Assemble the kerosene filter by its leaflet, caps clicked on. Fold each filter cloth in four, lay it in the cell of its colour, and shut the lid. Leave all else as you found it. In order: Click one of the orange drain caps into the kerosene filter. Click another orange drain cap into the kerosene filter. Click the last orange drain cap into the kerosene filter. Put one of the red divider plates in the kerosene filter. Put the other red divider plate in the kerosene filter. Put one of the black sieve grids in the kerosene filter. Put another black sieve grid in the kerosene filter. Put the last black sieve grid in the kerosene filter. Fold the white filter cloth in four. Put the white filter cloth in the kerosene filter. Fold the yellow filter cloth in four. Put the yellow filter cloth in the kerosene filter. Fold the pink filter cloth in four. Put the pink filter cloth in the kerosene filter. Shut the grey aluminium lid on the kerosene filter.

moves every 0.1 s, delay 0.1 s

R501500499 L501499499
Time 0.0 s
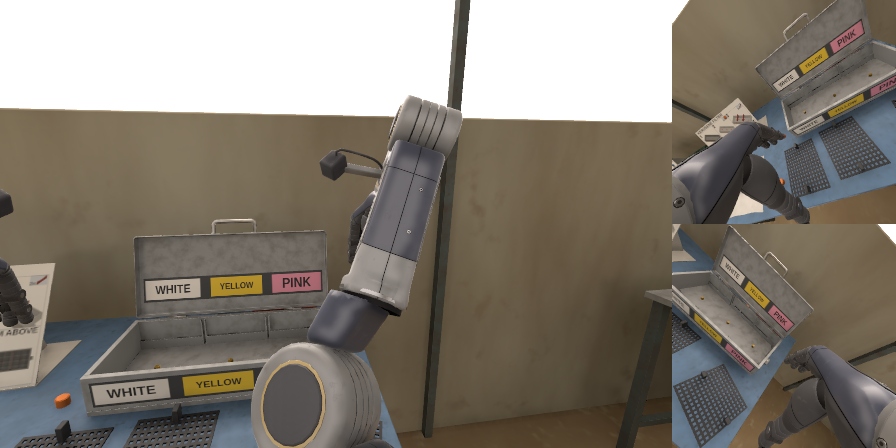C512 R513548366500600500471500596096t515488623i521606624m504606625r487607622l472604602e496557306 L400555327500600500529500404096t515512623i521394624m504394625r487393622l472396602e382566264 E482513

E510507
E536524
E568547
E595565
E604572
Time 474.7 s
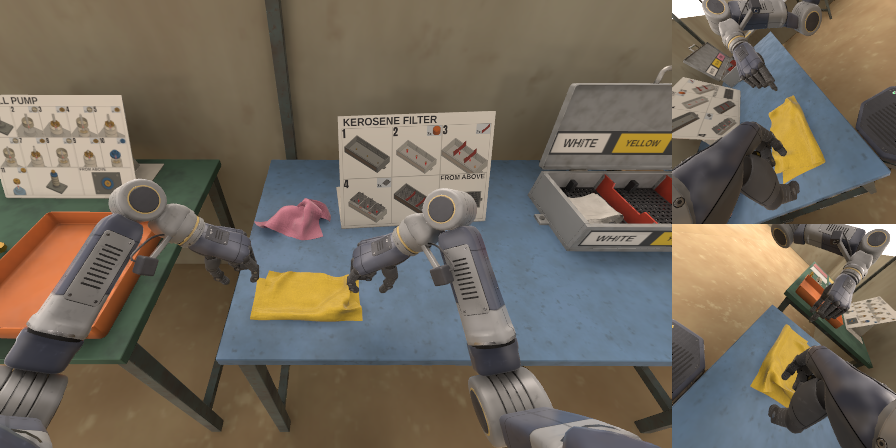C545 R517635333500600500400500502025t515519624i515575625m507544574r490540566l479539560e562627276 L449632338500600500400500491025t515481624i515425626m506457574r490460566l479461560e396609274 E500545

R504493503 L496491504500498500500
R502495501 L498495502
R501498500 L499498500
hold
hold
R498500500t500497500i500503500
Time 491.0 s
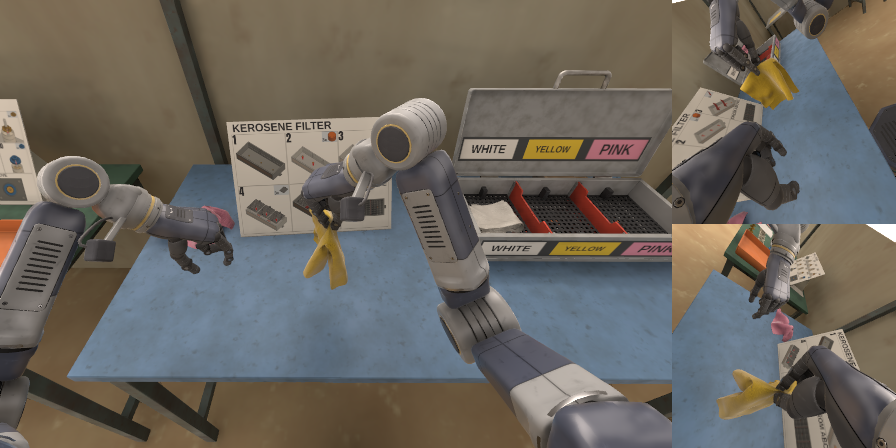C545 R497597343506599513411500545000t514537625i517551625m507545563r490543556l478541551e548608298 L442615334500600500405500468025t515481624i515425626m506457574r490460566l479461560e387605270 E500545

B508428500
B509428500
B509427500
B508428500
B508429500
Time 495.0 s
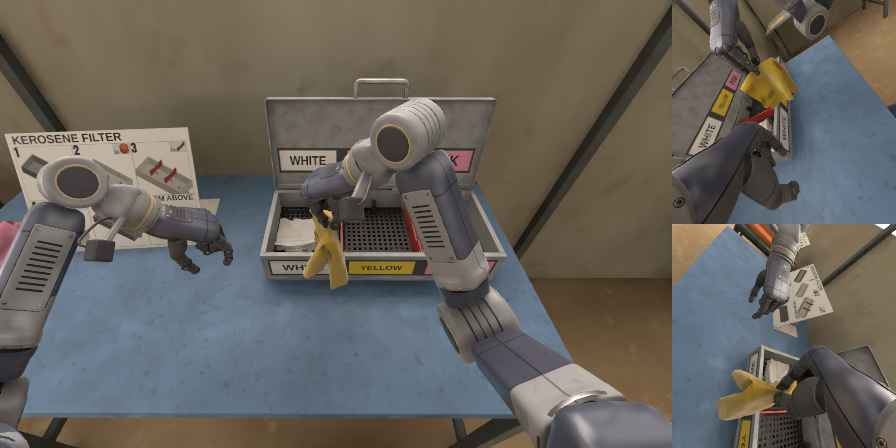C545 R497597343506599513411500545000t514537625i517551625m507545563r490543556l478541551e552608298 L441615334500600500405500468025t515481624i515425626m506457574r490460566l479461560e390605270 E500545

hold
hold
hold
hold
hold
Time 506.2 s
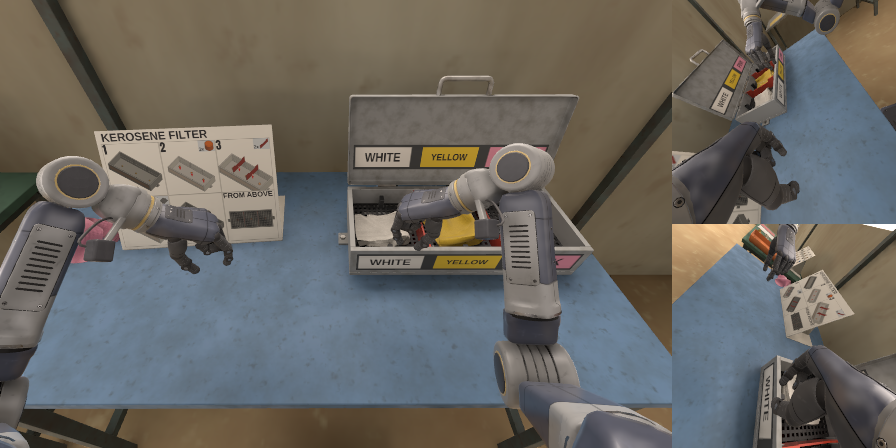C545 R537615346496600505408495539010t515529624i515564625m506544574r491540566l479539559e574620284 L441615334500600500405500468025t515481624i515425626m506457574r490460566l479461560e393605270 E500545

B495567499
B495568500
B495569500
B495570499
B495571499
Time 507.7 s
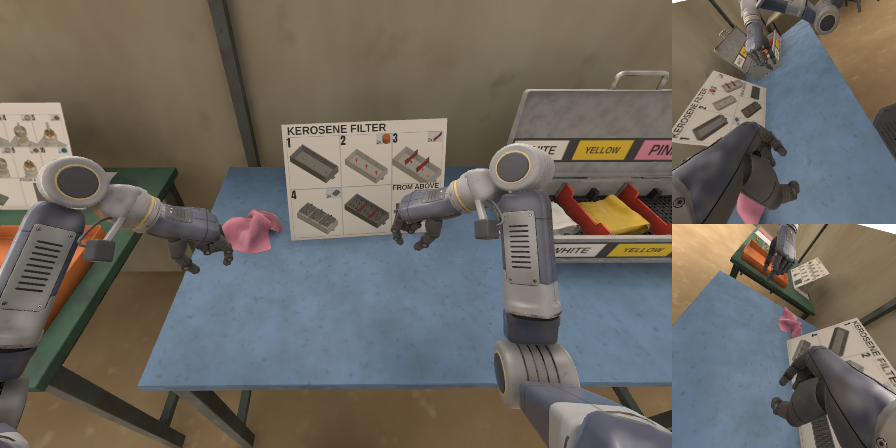C545 R537615346496600505408495539010t515529624i515564625m506544574r491540566l479539559e575620284 L441615334500600500405500468025t515481624i515425626m506457574r490460566l479461560e394605270 E500545

B496550499
B496547500
B497543500
B498538499
B498533499
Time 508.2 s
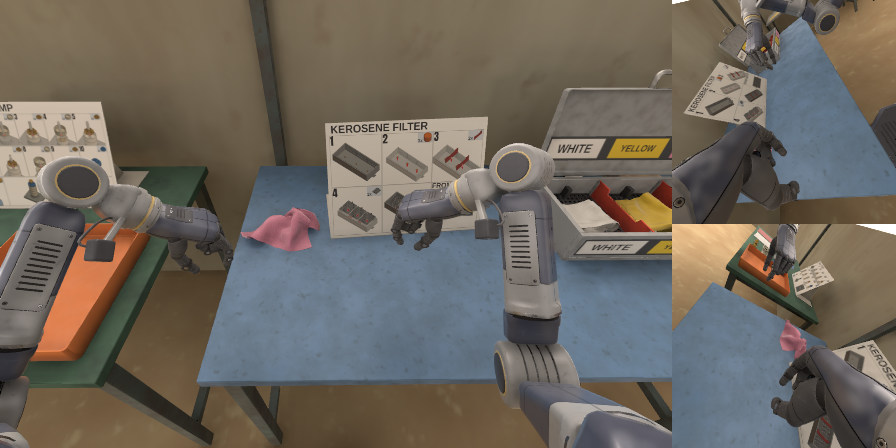C545 R537615346496600505408495539010t515529624i515564625m506544574r491540566l479539559e574620284 L442615334500600500405500468025t515481624i515425626m506457574r490460566l479461560e393605270 E500545

B498528500
B498523500
B498518500
B499513500
B500508500
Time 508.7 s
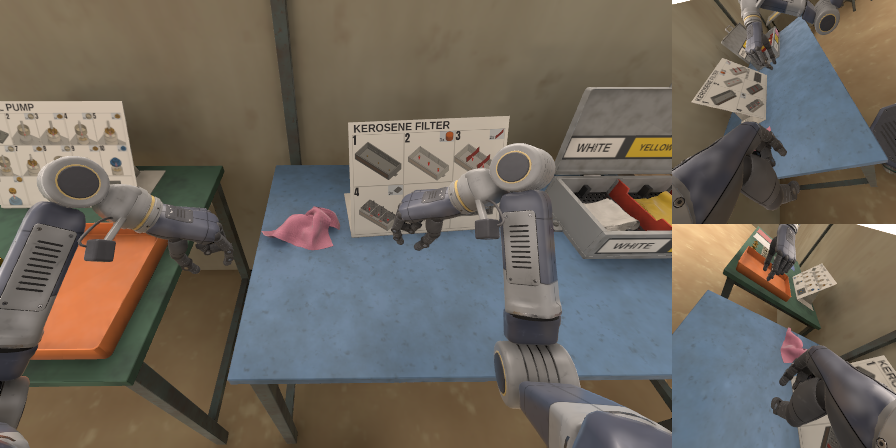C545 R537615346496600505408495539010t515529624i515564625m506544574r491540566l479539559e572620284 L442615334500600500405500468025t515481624i515425626m506457574r490460566l479461560e391605270 E500545

hold
hold
hold
hold
hold
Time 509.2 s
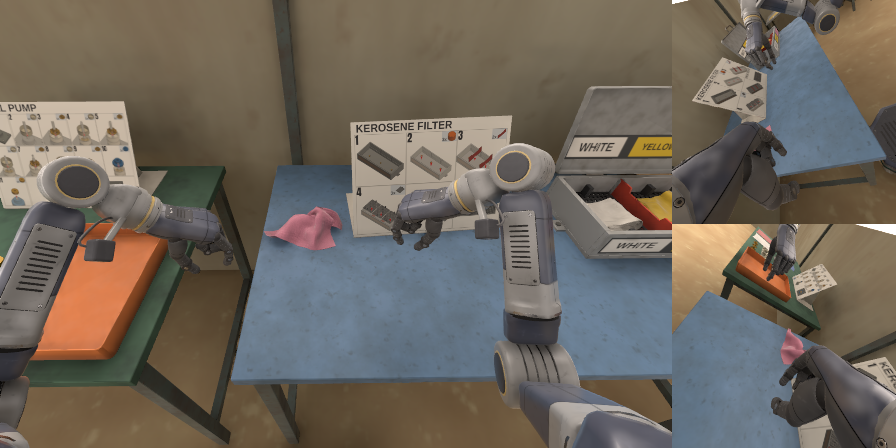C545 R537615346496600505408495539010t515529624i515564625m506544574r491540566l479539559e571620284 L441615334500600500405500468025t515481624i515425626m506457574r490460566l479461560e390605270 E500545

hold
hold
hold
R499501500501499500500t500501500i500499500 L501500501t500499501i500503500
R496502502t500504500i500496500 L502502504502501500500t500490501i500511500
R491505505502498499500 L503504509503503501500t500488500i500513500
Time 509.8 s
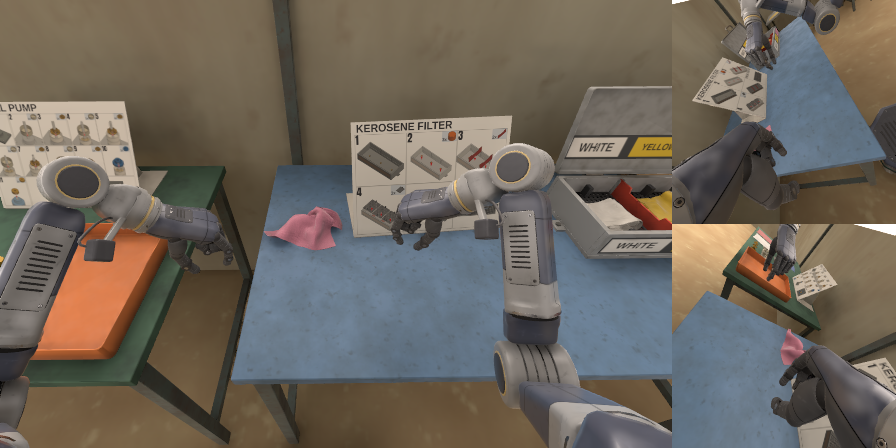C545 R536615346496600506408494538010t515529624i515564625m506544574r491540566l479539559e571620284 L441615334500600500405500468025t515481624i515426626m506457574r490460566l479461560e390605270 E500545

R487508508504496499500t500504500i501495500 L504506514504504501500t501487500i501514500
R483511510506495499500t500504500i501496500 L506509520506504501500t501489500i501507500
R480512512506494498500t500504500i500497500 L506511523507505501500t500496500i500505500
R478513513507493498500t500503499i500496499 L507511524508506501500i500503499
R477514514507493498500t501510497i502489496m500500498r500500498l500500498 L507511526508506502500t500498500i500502500
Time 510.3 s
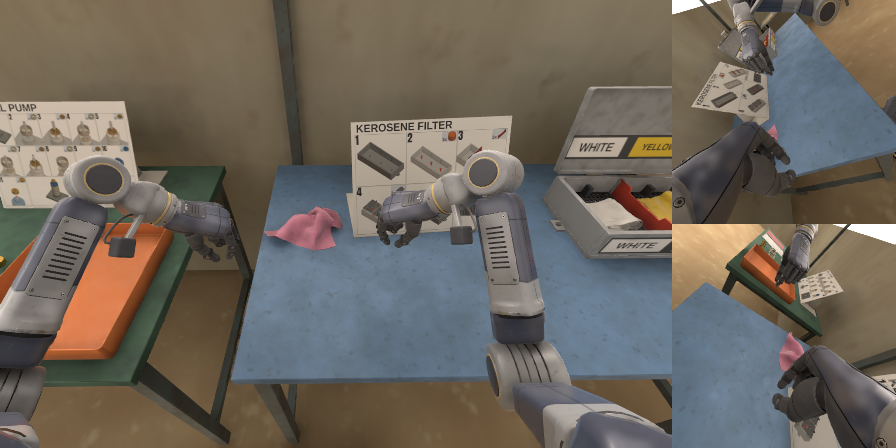C545 R529620351498599512405495531000t515535624i516558625m506544574r491540566l479539559e568620284 L444619344499600508403501475001t515465625i516442626m506457574r490460566l479461560e393605274 E500545

R477515514507494498500t500502499i500497499m500499500r499500500l500500501 L507512526508505502500t500498500
R477514514507494498500t500507498i501494498m500500498r499500498l500500499 L507512526508505501500e507497512
R477514514507493498500t500499500i500501500m500500497r500500497l500500497 L507512525508506501500
R478514515508493498500t501505498i501495498m500500497l501500497 L507511525508506502500
R477514514507493498500t500499500i500501500m500500497r500500497l501501498 L507511526508506502500
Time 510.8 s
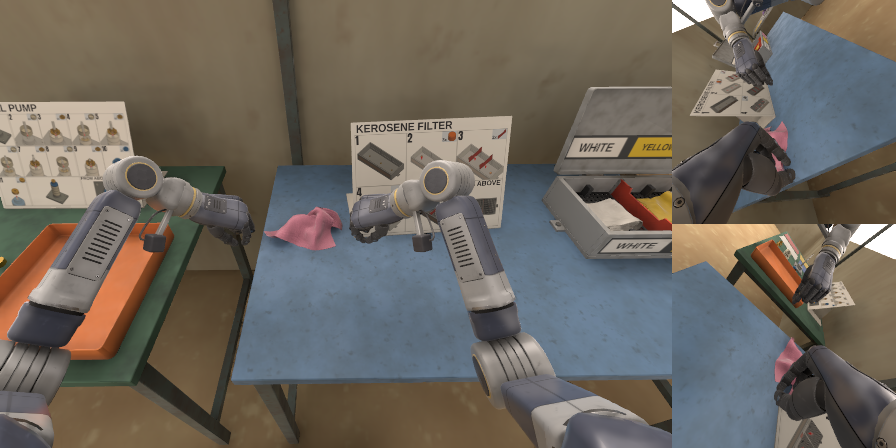C545 R516628360500597525402496517000t515540623i517552624m506544572r490540564l479539558e564620286 L448626359499597523401502486000t515464625i516443626m506457574r490460566l479461560e397605281 E500545

R477514514507493498500t500502500i500498500m500500497r500501498l500501498 L507511526508506501500
R478514514507493498500t500500501i500501501m500500497r500501498 L507512526508506501500
R479514514507494498500t500503499i500498499m500500499r500501499 L507512525508505501500
R481515514506495499500t499497501i499504501m500500506r500500505l500499505 L507514524506504501500
R484516514505496500500 L506516523505503501500
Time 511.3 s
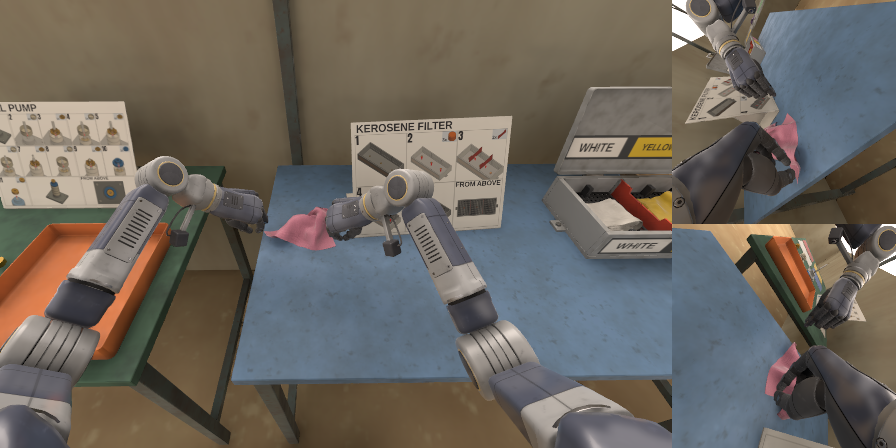C545 R504636370501593537400500504000t515540623i517553624m506544568r490541560l479540554e559618289 L452633374500593536400501497000t515464625i516443626m506457574r490460566l479461560e404604288 E500545

R487518515503498500500t500497501 L506519522
R490519514 L507521520
R494519512 L506523516
R496518510 L505523511e512498510
R498516507 L504521506
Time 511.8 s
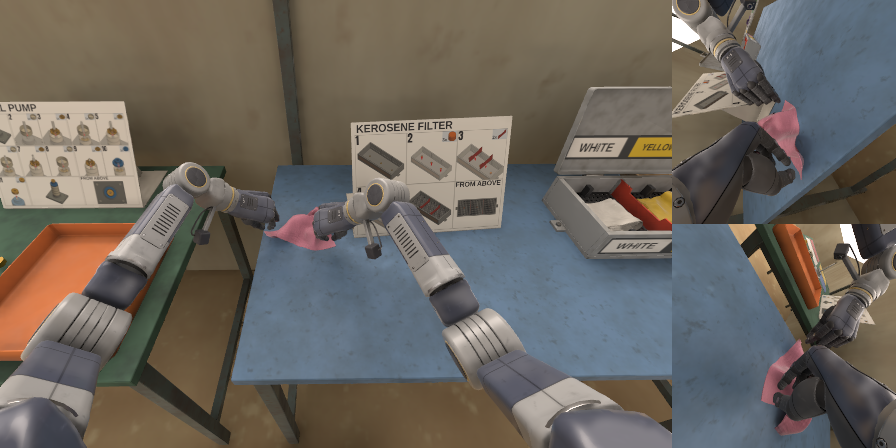C545 R497647378500591540400500501000t515537624i516556625m506544574r490541566l478539560e554615292 L455644386500592540400500500000t515464625i516443626m506457574r490460566l479461560e412603295 E500545

R500513503 L503518502
R500508501 L503513499
R500505500 L502507499
hold
R501501499
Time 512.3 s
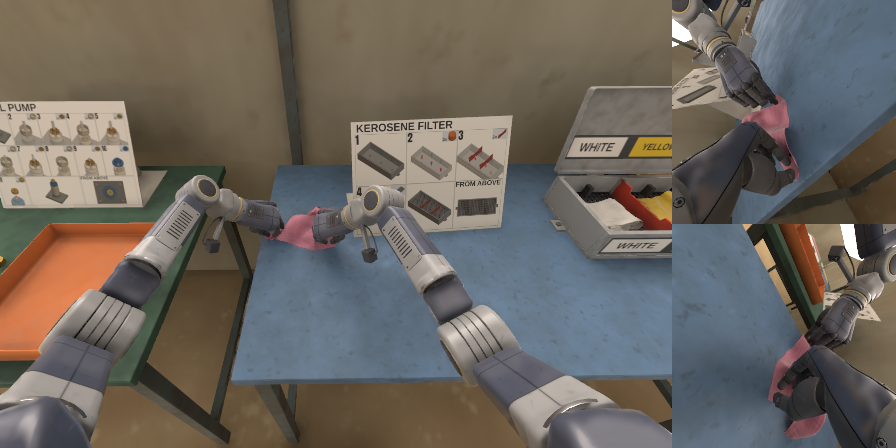C545 R496653381500591541400500501000t515537624i516556625m506544574r490541566l478539560e552615293 L456653388500591541400500500000t515464625i516444626m506457574r490460566l479461560e415603296 E500545

Li500499500
Li500499499
Li500498499
R502501497i500501500
R503501494i500501501 Li500499500
R504501490499500500500 Lt500498499i500499500
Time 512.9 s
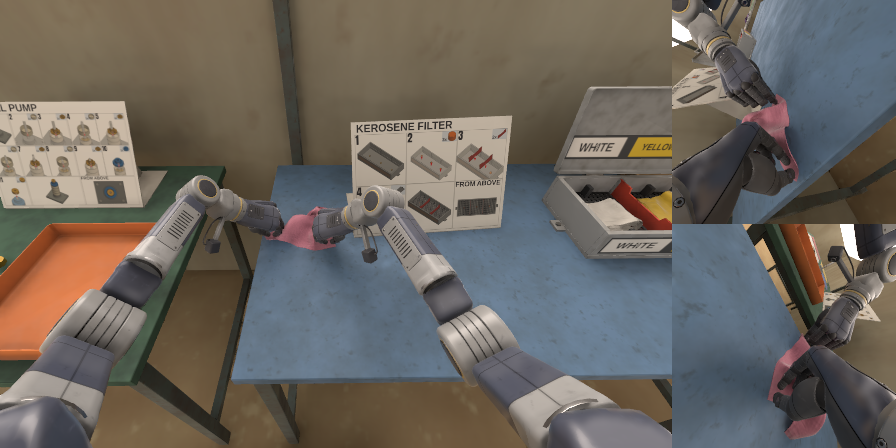C545 R496653381500591541400500501000t515537624i516557625m506544574r490541566l478539560e552615293 L456653389500591541400500500000t515463625i516443625m506457574r490460566l479461560e415604296 E500545

R506501486 L501501498t500494498i500503499m500500499l500500499
R508501481498500499500 L501501497t501489496i501508497m500500497r500500497l500500497
R509501477 Lt502485495i502513495l501500497
R510501476498500500500i500499499 L500500496t502486495i503513495m500500497r500500497
R510501476497500500500 L501500495i502513495m500500497r500500497l501499497
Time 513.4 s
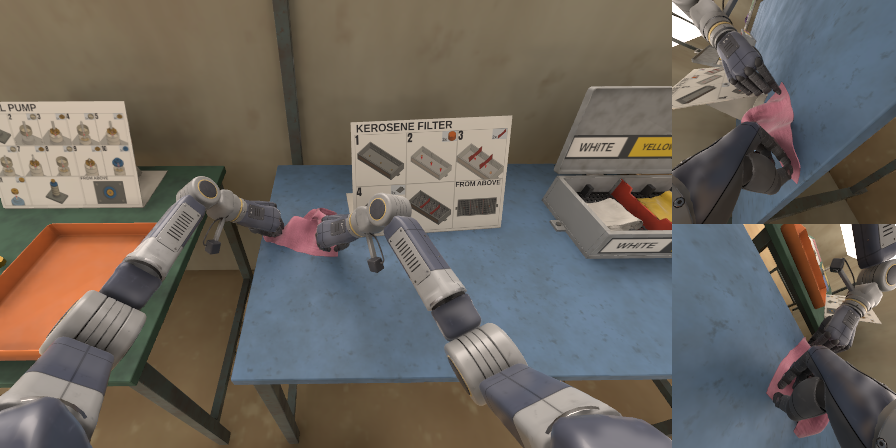C545 R499653373500592540400500501000t515537624i516558626m506544574r490541566l478539560e555620287 L457653388500591541400500500000t515457622i517446624m506456572r490460563l479461558e415604296 E500545

R510501477497500500500i500499499 L502500490499501500500t502489495i502512495m500500497
R510501478497499500500 L504500484498501500500t501490496i501510496m500500497r500500497l500500498
R510501480496500499500 L505500479497500500500t501493497i501508497m500500497r500500497l500500498
R510501481495500499500 L506500476497500500500t501494498i501506498m500500497l500500498
R510501481494500500500t501505499i501495499m500500499r500500499l501500499 L505500475497500500500t501495498i501505498m500500497r499499498l500499498
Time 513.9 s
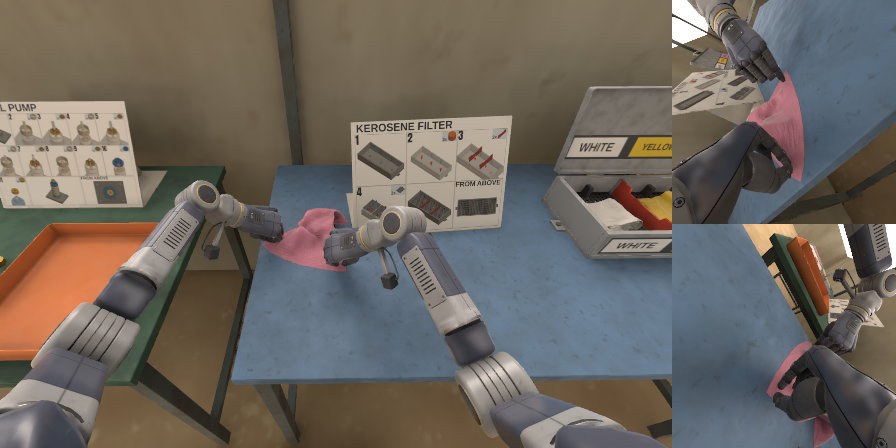C545 R504653362500594535400500501000t515537624i516557625m506544574r490541566l478539560e559626279 L458653382501592538400500501000t515456622i517446624m507456567r491460559l479460554e413607292 E500545

R510501480494500500500t501509497i502491497m500500497r500500497l501500497 L505500475496500500500t501496499i501504499m500500497l500499498e491506487
R510501480495500499500t501510496i502490496 L505500475496500500500t501496499m500499498
R510500481495500499500t501506498i501494498m500500497r500500497l501500497 L506500474496500500500t500497499i500503499r500499499l500499499
R509500482495500500500t500504499i500496499m500500497r500500497l500500498 L506500474496500500500r500498499
R508500483496500500500t501506498i501494498m500500497l500500498 L505500475496500500500t500499500i500501500m500500501r500498500
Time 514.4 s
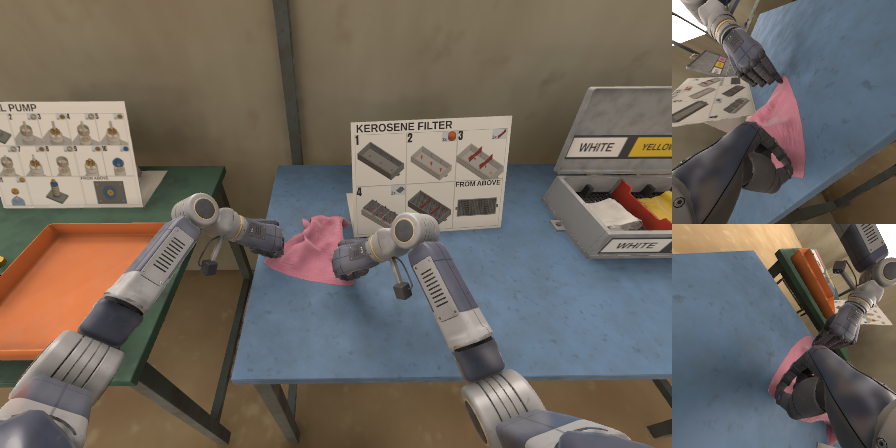C545 R509653351500596526400500500000t515542622i517552624m506544571r490541563l479539556e560629274 L460653369501594533400500500000t515457623i517446624m507455563r490459557l478459552e408612284 E500545

R508500483496500500500t501506498i501494498m500500497r500500497l500500498 L505500475495500500500t501500500i500500501m500501502r500499502l501501502
R508500484496500500500t501504499i501497499m500500497l500501498 L504500475495500501500m500501503r500500503
R507500484496500500500t500501500i500499500m500500497r500501498l500501498 L504500475495500500500i500499500m500501504r500501503l501501503
R506500484496500500500t500500501i499500500l500501499 L504500475495500500500m500500504r500501503l500501503
R507500484496500500500m500500501r499501501l500500501 L505501475495500500500t500500501m500500503r500501503e497504490
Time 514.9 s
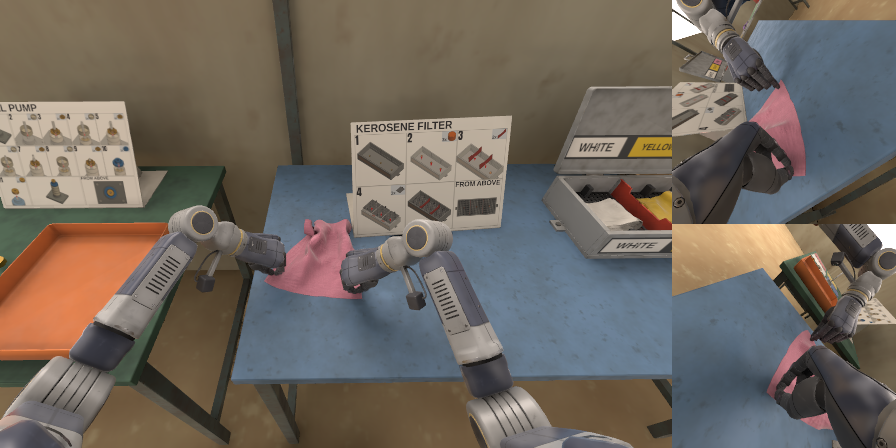C545 R512653342500598519400500501000t515541623i517553624m506544566r491541559l479540553e561631269 L462653355500597525400500500000t515459623i516446625m507456567r490458559l479459554e406616277 E500545

R507500484497500500500t501500500i500501500m500500503r499500502l500500502 L505500475495500500500m500500503l500501502
R507500484497500499500m500500503r500500503l500499503 L504500475495500500500i500499501r500501502
R507500484496500499500t501499500m500500503r500500503 L504500476495501500500m500500502l501500502
R506500484496500500500m500499503l501499502 L504500476495501500500r500500502
R505500484496500500500r500499502l501500502 L504501475495500500500m500500501
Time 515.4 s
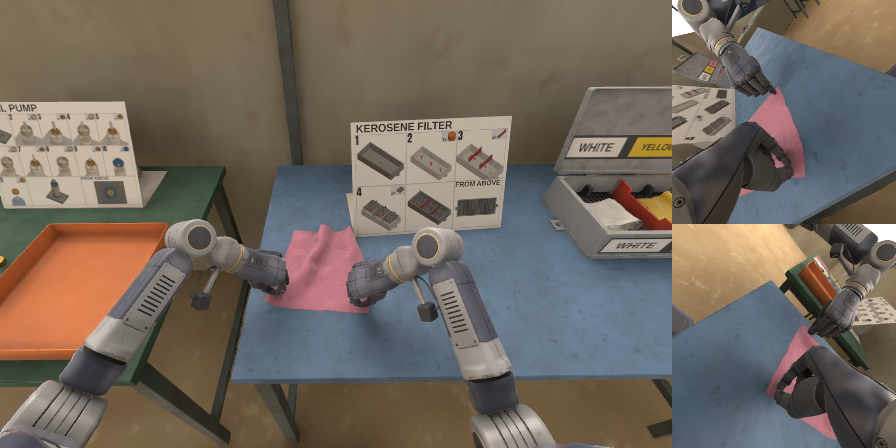C545 R516653334500599513400500501000t515541623i516554625m507544569r490541562l478540556e561633264 L464653342500599517400500501000t515459624i516445625m507457571r490460563l479461557e405620270 E500545

R504500485495500500500t500499501i500500501m500500502 L504501475494500500500l500500501
R504500485495500500500r500500501 L504501475494500500500m500500501
R505500485496500500500m500500501r500500501l500500501 L503501476494500500500
R505500486496500500500 L503501477494500500500e499503492
R504501488496500500500t501500500m500500501r500500501 L503501480495500501500
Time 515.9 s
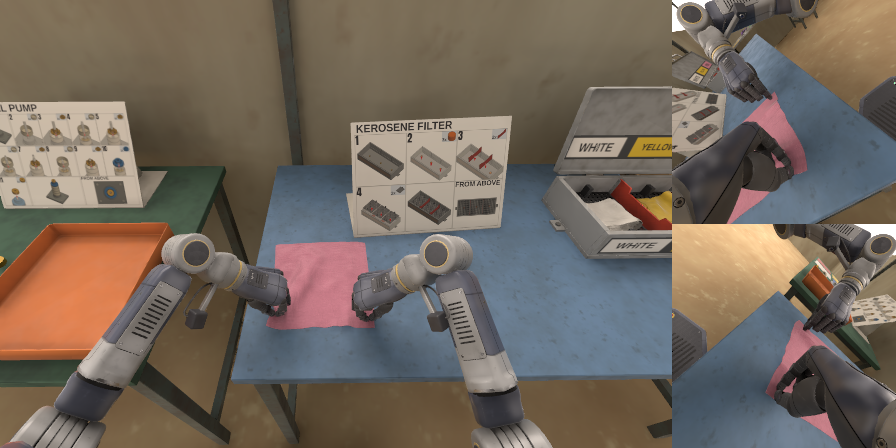C545 R518653325500600505400500501000t515540624i516554625m507544572r490541564l479540558e561635260 L466653328501600507400501500000t515459624i516445625m507457572r490459564l479461558e406623264 E500545

R503501490497500500500i500499500 L503501484496500501500
R502500493498500500500 L502501489497500500500
R502500495 L501501493
hold
Lr500500501
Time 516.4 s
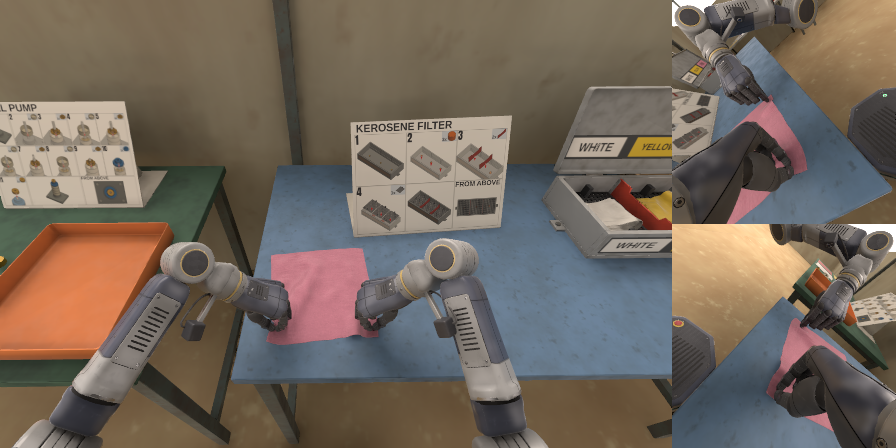C545 R519653321500600500400500501000t515540624i516553626m507544573r490541565l479539558e560636258 L467653321500600501400500500000t515459624i516445625m507457572r490459564l479461558e406625260 E500545

L500501499
hold
L500500499
R500497499t500496500i499504500m500500501r500500501l500500501 L500497500t500504500i499496500m500500501
R500493499t500488501i499512501 L500493500t500513500i499489500l500500501
R498491499500499500500t500483500i499517500m500500501 L502491498500499500500t500518500i499485500m499500502r500500501
R496492499500498500500 L504492497
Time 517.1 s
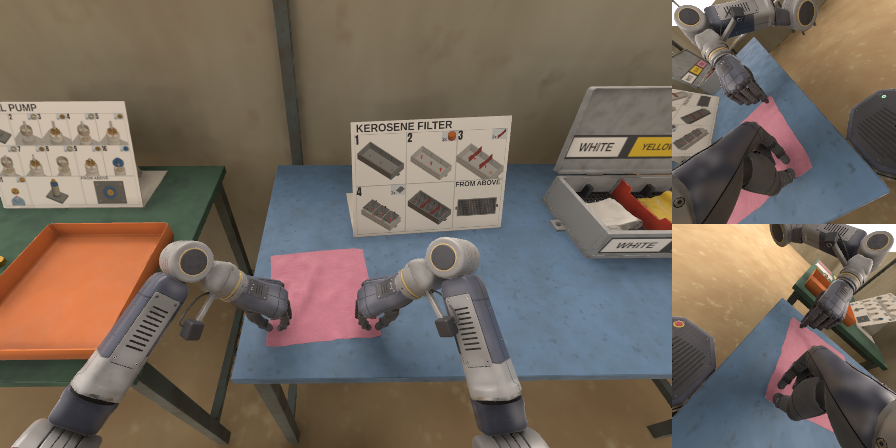C545 R519651320500600500400500501004t515533625i516561626m507544574r490541565l478539559e560635258 L467651320500600500400500500004t515466624i516438625m507456573r490459565l479461559e406624261 E500545

R495494499500497500500 L505495496500498500500
R495497499 L506497496500497500500
R495499499500498500500 L507498495
R495500499500498500500 L506500495500498500500
R496502499500498500500 L505502496500498500500
